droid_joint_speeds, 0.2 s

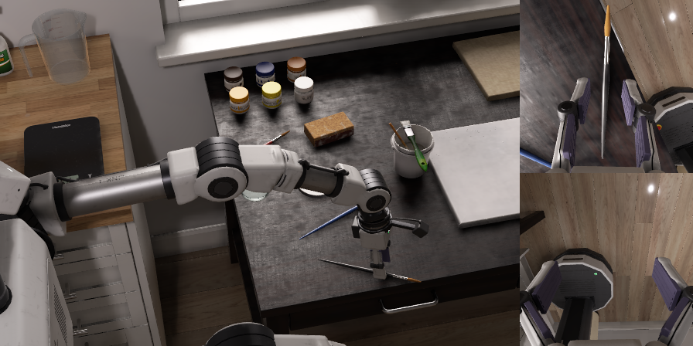R joints 121 0 68 0 -53 0, 680 -249 115, 0 0 -100, 0 -100 0, 96. L joints 101 -1 40 6 -53 -32, 770 216 37, 15 -9 -99, -49 -87 0, 36. Torso joints 572. Camera 354 -859 1493, 11 69 -72, 98 -19 -4

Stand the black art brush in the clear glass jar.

[0.00, 0.00, 0.00, 0.00, 0.00, 0.00, 0.00, -0.20, -0.01, -0.22, -0.01, -0.03, 0.01, 0.63, 0.000]
